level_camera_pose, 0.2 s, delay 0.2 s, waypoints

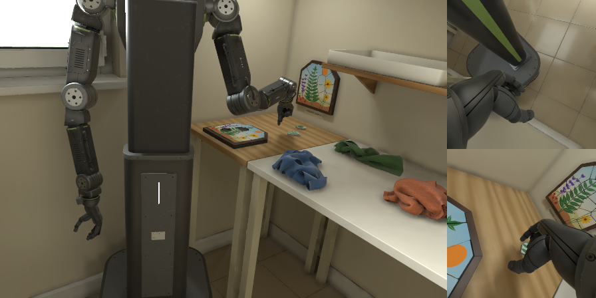R 294 463 1565, -2 100 1, 32 0 95, 31, tips 13 10 104, 13 69 106, 6 37 62, -8 34 55, -18 33 50. L -445 805 1108, -58 80 -19, -80 -60 -8, 40, tips 13 -13 104, 18 -66 105, 3 -66 106, -10 -66 102, -23 -68 92. Base. Camera 1335, 3 37 93, 100 -8 0
R573616641498600501532500595031t500500500i500500500m500500500r500500500l500500500 L389701527442580481420440492040t500500500i500500500m500500500r500500500l500500500 B500500500

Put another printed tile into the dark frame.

R586618649492600502528500596031 L389701527443580481420440492040m500501499
